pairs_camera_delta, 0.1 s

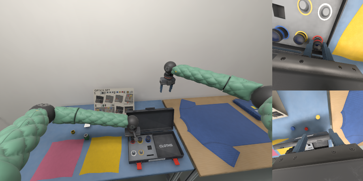R 251 1 864, 0 83 56, 100 -6 8, 69. L -26 385 801, 1 83 56, -99 6 -8, 29. Base. Camera 835, 0 -83 -56

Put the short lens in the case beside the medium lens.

L: position x=+0 y=+2 z=+1 grip=-11 | base forward=+0 left=+0 turn_left=+0.0
